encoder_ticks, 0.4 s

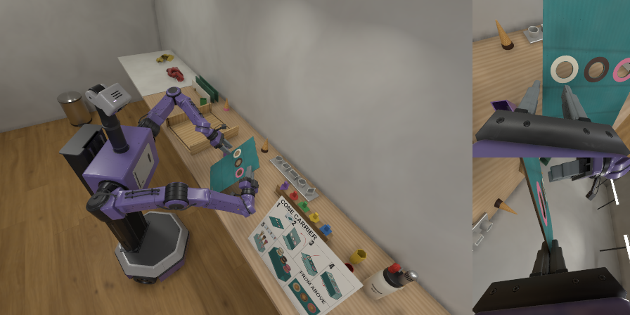R joints 108 -7 13 51 -112 97 69, 645 77 218, 3 98 19, -72 -11 69, 6. L joints 136 76 48 134 39 70 45, 520 261 168, 73 -4 -68, -5 -100 0, 44. Torso joints 663. Base. Camera 565 -686 1065, 0 70 -71, 100 7 7
3272,1973,2191,2631,773,3149,2831,6,3599,2910,2597,3574,2495,2842,2565,44,663,0,0,2048

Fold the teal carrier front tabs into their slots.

3272,1973,2191,2631,774,3149,2831,0,3581,3129,2548,3636,2603,2697,2235,44,663,0,0,2048
